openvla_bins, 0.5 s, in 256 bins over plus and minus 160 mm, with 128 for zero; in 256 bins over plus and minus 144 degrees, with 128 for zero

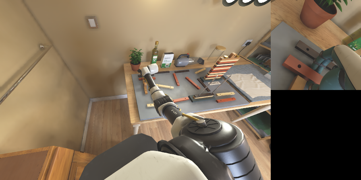R 104 -118 905, -1 63 77, -11 -77 63, 24, tips 15 29 124, 23 68 125, 6 68 124, -10 40 66, -21 39 59. Base. Head -29 49. Camera 666, 2 -63 -78

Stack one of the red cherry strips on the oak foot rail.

128 129 128 128 128 128 13 128 127 128 128 124 128 128 128 128 128 128 128 128 128 128 128 128 128 128 128
